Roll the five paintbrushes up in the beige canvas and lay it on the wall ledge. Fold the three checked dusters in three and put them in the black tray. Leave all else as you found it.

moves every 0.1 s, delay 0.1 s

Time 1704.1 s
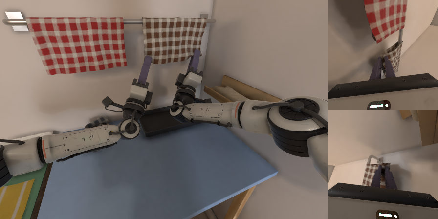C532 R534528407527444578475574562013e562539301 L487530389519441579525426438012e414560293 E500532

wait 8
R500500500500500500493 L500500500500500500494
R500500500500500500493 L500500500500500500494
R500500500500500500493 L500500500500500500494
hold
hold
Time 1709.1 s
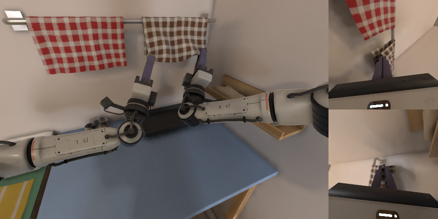C532 R539525397525449582477580556011e575529299 L491527379517446583523421444002e412558292 E500532

R502488491494500498500 L503487491494500498500
R504484489493501497500 L503483489493500497500
R504483488492501497500 L504481487492500497500
R504482488492500497500e516475488 L504481486492500497500
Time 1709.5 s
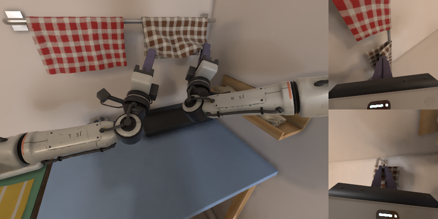C532 R540520393524456587480585548011e581522297 L492521375515454587520415451002e411556292 E500532

R504482488492500496500 L504481486492500496500
R504482489492500496500 L504480488492500496500
R503481489492500497500 L504479489492500497500e507480505
R503478490492500497500 L503477489492500497500
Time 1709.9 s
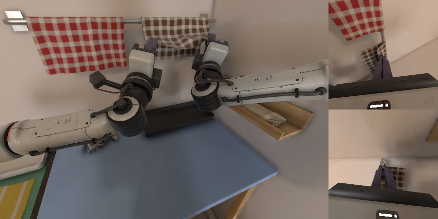C532 R542512388521466592485592537011e588512291 L494512369513464592515409462002e412550294 E500532

R502475491492500497500 L502476490492500497500
R501474493493500497500 L501475492492500497500
R501473493493500497500e504479485 L500473493493500497500
R501473493493500498500 L501473493493500497500
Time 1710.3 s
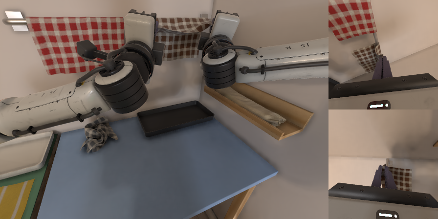C532 R542501384520476595490596526011e593504285 L495501365512475596511404474002e415542296 E500532

R501473493493500498500 L501473493493500497500
R501473494493500497500 L500473494493500497500
R501473494493500497500 L500472493493500497500
R501473493493500497500 L500472493493500497500
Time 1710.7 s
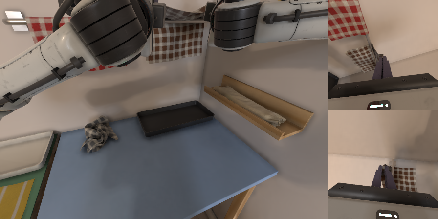C532 R543489381519486597494599516011e595496278 L495489362511485598507401484002e419532297 E500532

R501473494493500497500e497483486 L501473494493500497500
R500472495493500497500 L500473495493500497500
R500472496494500498500 L500472496494500497500
R500472497494500498500 L500472497494500498500
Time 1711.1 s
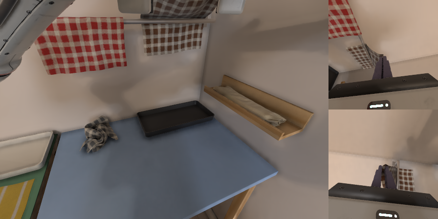C532 R543477379519496598498600505011e594489273 L495477359510495599502400495002e425522296 E500532

R499472497494500497500 L499472497494499498500
R499472497494500497500 L499472497494500497500
R499472497494500498500 L500472497494500497500
R500471497494500498500 L500472498494500497500
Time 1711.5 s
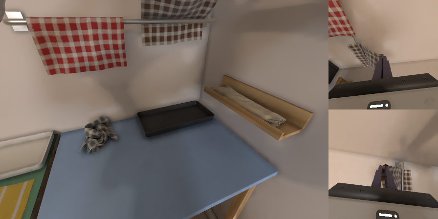C532 R543465378519505598502600495011e589485270 L495465358510505599498400505002e431512294 E500532

R500472497495500497500e482489495 L500472497495500497500
R499475498495500497500e481490496 L500475497495500498500
R500478498496500498500e483493499 L499479498496500498500
R500485499497500499500e487496499 L499485499497500498500
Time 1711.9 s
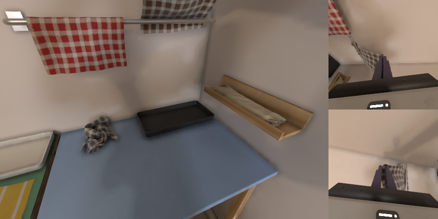C532 R542453376519513597506599486011e582480268 L495453357510513599495401514002e438501290 E500532

R500491500 L500491499
R500496500 L500495500
R500499500500500500500 L500498500500500500500
R500500500 L500500500
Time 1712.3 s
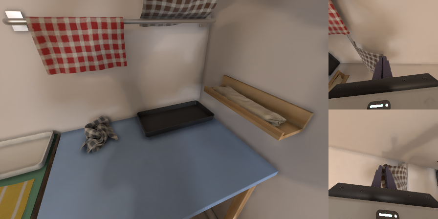C532 R542449376519514597506599484011e578479268 L495449357511515598494401516002e440497287 E500532

hold
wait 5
R501500497499500499500 L500500497499500500500
R502500494 L501500494
R503499488498500499500 L503499488498500499500
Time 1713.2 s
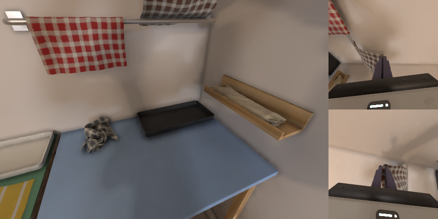C532 R543450376519515597507598483011e578479268 L495450356511516598494402517002e440497287 E500532

R505500484497501499500 L504500484497500498500
R505502482497501499500 L504502482496500498500
R504506484497500499500 L502506484496499499500
R502511490497500499500 L500512490
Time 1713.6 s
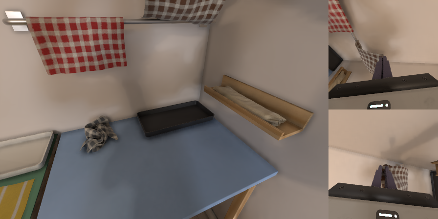C532 R544450369520518596509598480011e581478265 L497450350511519597492402520002e441495286 E500532

R499517496 L499517496499500500500
R497521502 L497521503
R497523505499500500500e507503502 L497523505e488513508
R497524506e506503502 L496524506499500500500
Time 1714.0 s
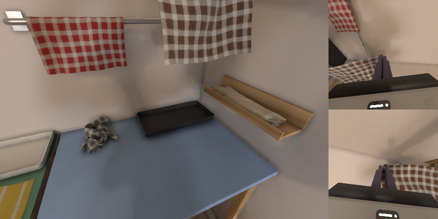C532 R544456367520520596509597478011e585479265 L496457347511521597491403522002e439499288 E500532

R497524506 L496524505
R497524507 L497524506
R497524507 L497524507
R496524508 L496523509
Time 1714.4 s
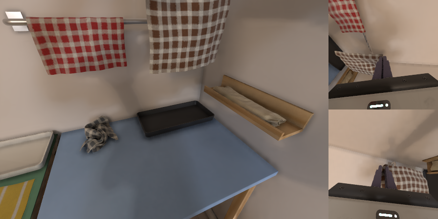C532 R543467370520520596510597477011e588481266 L495467350511521597491403522002e434506292 E500532

R496523510 L496523510
R496523511 L496523511500500500500
R497522511e500505506 L496523512
R497522512501500500500e499505506 L496522512
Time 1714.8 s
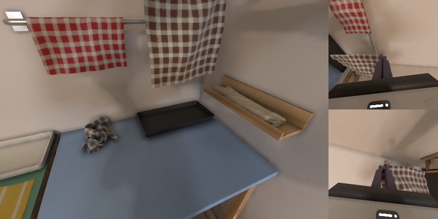C532 R541477374520521596509597477011e588484270 L493478354511521597491403522002e430514295 E500532

R496522512e499506508 L497522512
R496523512e499507509 L497523512
R497523511e499508509 L496523512501500500500
R497523511e499508508 L497523511
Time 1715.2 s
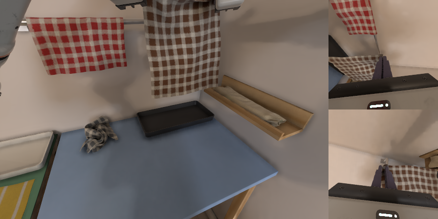C532 R540488379520520596509597478011e588487273 L491488359511521597491403522002e426522297 E500532

R497522511501500500500 L497522510
R498522509 L498522508
R498522507 L498522508
R499522506 L499522507501500501500
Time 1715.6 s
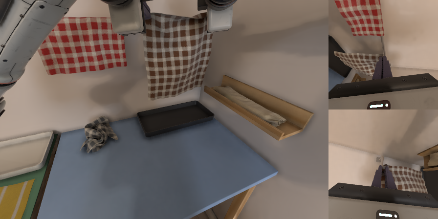C532 R538497384520519596509597479011e587490277 L490498364511520597491403521002e423529297 E500532

R499522506 L499523506
R500523506501500501500 L500523505
R500523506e501507505 L499522506
R500523506 L500522506
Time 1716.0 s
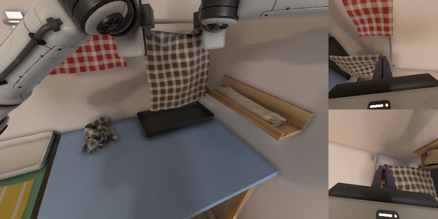C532 R538507386520518596509598480011e588494280 L490508367511519598492402520002e420536297 E500532

R499521505 L499522505500500500500
R500520505 L499520505
R500517504 L499518505
R499513503 L500512503
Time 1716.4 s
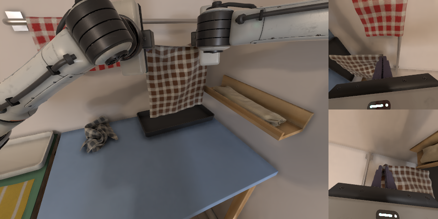C532 R538517389520518596508598480011e587497283 L489517369511519598492402520002e418542297 E500532

R499507502 L500507501
hold
L500501501
hold
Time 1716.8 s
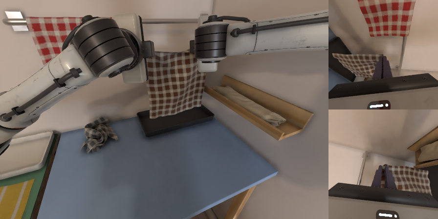C532 R538521390520518596508598480011e587499284 L489521370511519598492402520002e417545296 E500532

hold
R500500500501500500500 L500500500501500500500
hold
hold
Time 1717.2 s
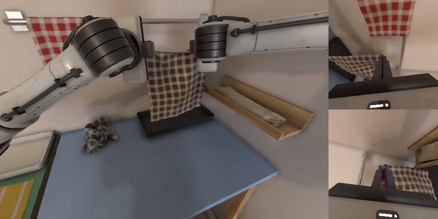C532 R538521390520518596508598480011e587499284 L489521370511519598492402519002e417545296 E500532

hold
hold
hold
hold
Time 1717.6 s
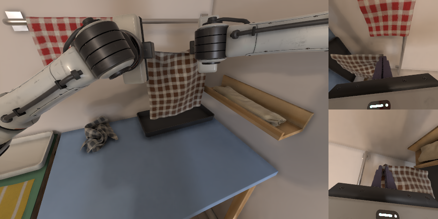C532 R538521390520517596508598481011e587499285 L489521370511518598492402519002e417545296 E500532

hold
hold
hold
hold
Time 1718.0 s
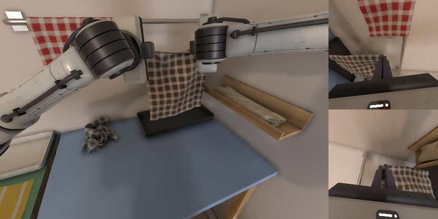C532 R538521390520517596508598481011e587499285 L489521370511518598492402519002e417545296 E500532

hold
hold
hold
hold
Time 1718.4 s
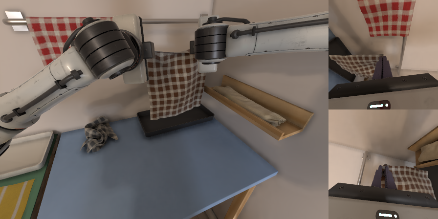C532 R538521390520517596508598481011e587499285 L489521370511518598492402519002e417545296 E500532

R499500502 L499500501
R498501504 L498501504
R496503507 L495502508
R494503511 L493503511
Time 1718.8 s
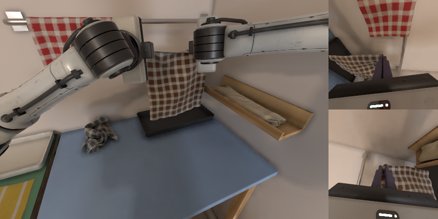C532 R537521391520517596508598481011e586500285 L489521372511518598492402519002e417545296 E500532

R492503514 L492503513
R491504516e486503506 L491504515
R491504516500499501500 L491504516
R491504516 L491504516
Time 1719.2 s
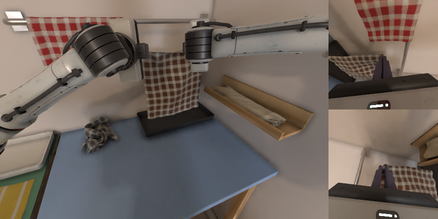C532 R533523397520517596508598481011e581501288 L485523378511518598492402519002e414547295 E500532

R491505516 L491504516
R491505516 L491505516
R492506516 L492506515
R493507516 L493507515499500500500
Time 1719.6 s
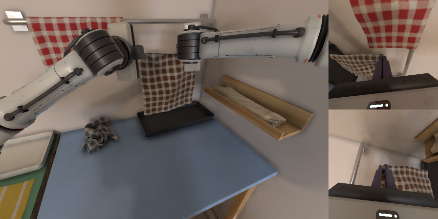C532 R530525405519518596508598480011e575505291 L481525385511518598492402519002e413548294 E500532

R493508515 L493508515
R493508515499500499500 L494509515
R494510514 L494510514499500499500
R495511513 L494511513
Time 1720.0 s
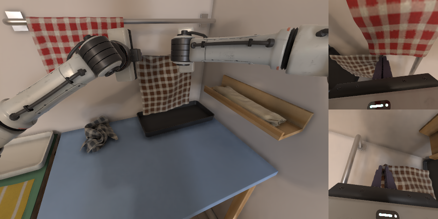C532 R527528412520519596508597479011e568509294 L478529392510520597492402521002e412550294 E500532

R496511510499499500500 L496511510
R497511507 L497511507499500500500
R498508504499500499500 L498509504e498501499
R499506502 L499506502e497498499
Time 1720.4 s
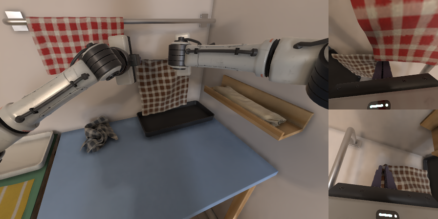C532 R525533416519520596509597478011e564514296 L476533396511521597491403522002e412552294 E500532

Le500500500
L500501500499500500500
R501501499 L501501499
R501502499 L501502498
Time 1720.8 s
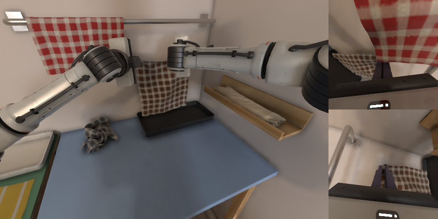C532 R525535416519520596509597477011e563515297 L476535396511522597491403523002e411552294 E500532

R501504498 L501504497
R501506496499500500500 L501506497499500499500
R502507495498500500500e503495498 L502507496
R503507494 L502507494498500499500
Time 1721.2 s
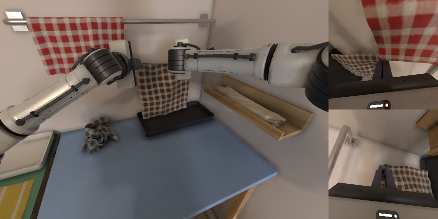C532 R525537414519521596509597477011e565515297 L477537395511522597490403523002e411553293 E500532

R503508493498500499500 L502508493
R503509493498500499500 L503509493498500499500
R503508493498500499500 L504509492497500499500
R504508492497500499500 L504507491497500499500
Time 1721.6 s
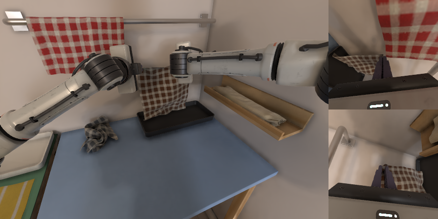C532 R527540411519523595510596474011e567513296 L478540392511525596489404526002e411554293 E500532

R504507491497500499500 L504507492497500499500
R503507492497500499500 L503508492497500499500
R503508492497501499500 L503508492
R503509492497500499500 L503508492498500499500
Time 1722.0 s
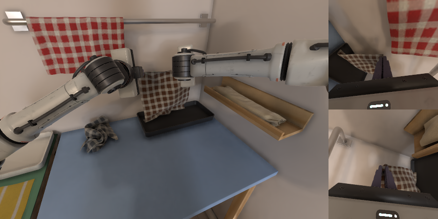C532 R528544408520527594512595470011e570512295 L479543388512529595488405530002e411555293 E500532

R504508492498500499500 L504508491497500499500
R504508491498500499500 L504508491497500499500
R503508491497500499500 L504508491497500499500
R503508491497500499500 L503509491497500499500
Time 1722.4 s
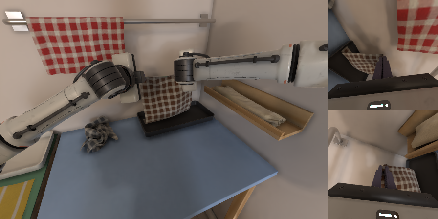C532 R530547404520530593513593467011e573512295 L481547384512532594486407533002e411557292 E500532

R504508491497500499500 L504509491497500499500
R504509491497500499500 L504509491497500499500
R504509491497500499500 L504509491497500499500
R504508491497501498500 L504508491497500499500
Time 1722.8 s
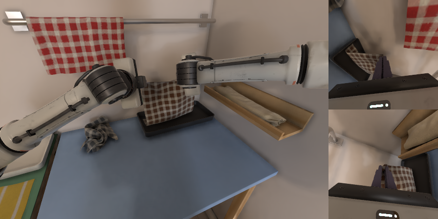C532 R531551400521534592515592463011e576511294 L483551380513536593485408537002e411558292 E500532

R504508491497501498500 L504508491497500499500
R504509491497500499500 L503508491497500499500
R504509491e505496497 L504509491497500499500
R504508491498500499500e504497498 L504509491497500499500
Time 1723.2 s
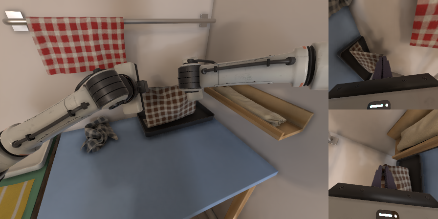C532 R533555396522537590517590459011e578511294 L484554376513539591483410541002e411560292 E500532

R503508491497500499500e504499499 L504509491497500499500
R504509491496500499500 L503508491497500499500
R504508492497500499500 L503507492497500499500
R502507493498500499500 L503506493498500499500
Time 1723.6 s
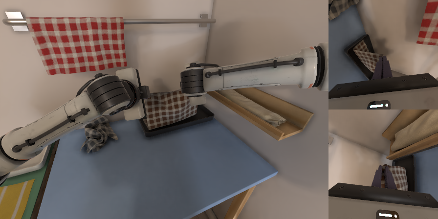C532 R535558392522541589518587455011e580510293 L486558372514543589482412545002e412561291 E500532

R502505495 L502505495
R501503497 L501503497499500500500
R501501499499500500500
L500500500
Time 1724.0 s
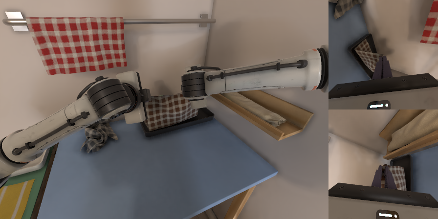C532 R535560390522542588519587454011e581510292 L487560370514544588481413546002e412562291 E500532

hold
hold
hold
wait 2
R499500501
